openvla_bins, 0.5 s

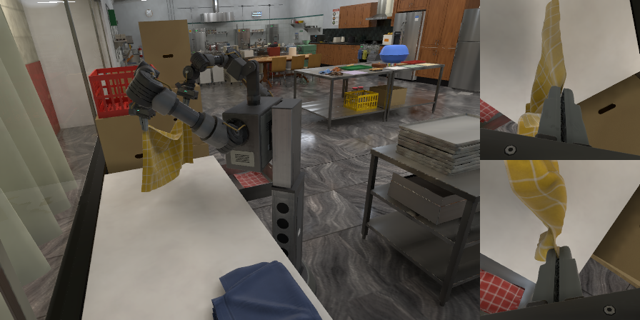R -315 -285 1710, -24 93 29, -91 -32 28, 2. L -450 -152 1422, -7 77 63, -91 -32 28, 2. Base. Camera 1604, -5 -92 -40

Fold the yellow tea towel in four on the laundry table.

128 128 127 128 128 128 2 129 128 127 129 128 128 5 37 130 119
